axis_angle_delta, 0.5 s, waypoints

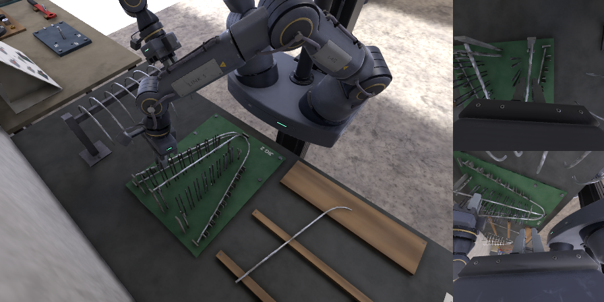R 367 -204 226, 0 62 -78, -92 -30 -24, 12. L 561 -104 101, 18 -2 -98, -16 -99 -1, 13. Base. Camera 720 299 684, -43 -40 -81, -66 75 -1

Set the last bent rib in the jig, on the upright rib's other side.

right position: 0.0 0.0 0.0
left position: -1.2 3.0 6.3; rotation: 1.00 0.06 0.01 3.8
base: 0.0 0.0 0.0
